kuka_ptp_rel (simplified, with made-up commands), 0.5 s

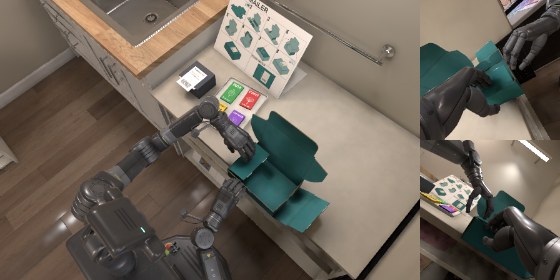R joints 11 12 -59 119 -62 -51 64, 424 52 842, 78 21 -59, 57 15 81, 18, tips 16 30 124, 21 63 126, 4 64 125, -12 64 121, -28 66 110. L joints 49 25 -23 87 83 -89 -51, 517 119 865, 2 -25 -97, -10 96 -25, 54, tips 15 -12 124, 21 -82 126, 3 -80 126, -12 -82 122, -28 -84 109. Torso joints 228. Base. Camera 177 -246 1979, 24 39 -89, 75 -66 -9

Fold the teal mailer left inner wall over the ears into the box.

R: PTP_REL {A1 -0.04, A2 0.02, A3 -0.01, A4 0.00, A5 -0.06, A6 0.01, A7 0.06}
R: GRIP(18.5)
R: SET_ring({ring_x -0.9, ring_y 0.3, ring_z 0.8})
L: PTP_REL {A1 0.14, A2 0.04, A3 0.07, A4 0.19, A5 0.08, A6 -0.17, A7 0.28}
L: GRIP(54.4)
L: SET_middle({middle_x 1.0, middle_y -1.8, middle_z -1.5})
